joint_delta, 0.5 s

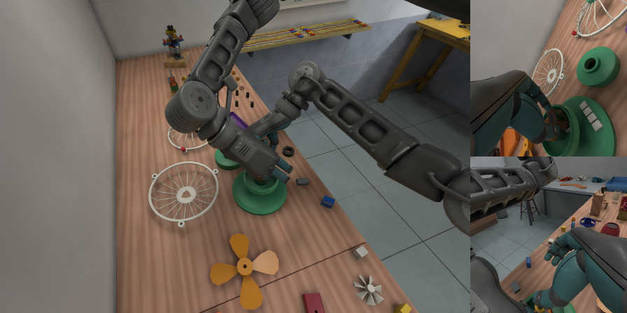R joints 55 11 -77 65 105 -87 -49, 387 35 174, -54 -21 -81, -33 94 -2, 55, tips 16 12 124, 24 81 125, 6 81 125, -10 40 66. L joints 26 11 -78 101 -16 -95 52, 384 -30 109, 10 38 -92, -97 26 0, 11, tips 16 -28 124, 18 -65 126, 6 -44 66, -10 -41 58. Torso joints 484. Base. Camera 568 296 560, -21 -61 -76, -94 34 -1

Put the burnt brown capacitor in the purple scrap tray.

R492503501499501505489497t488503500i500500500m500500500r500499499 L501498502508501491495489t504470488i502530487m500500497r500498498 B500500500
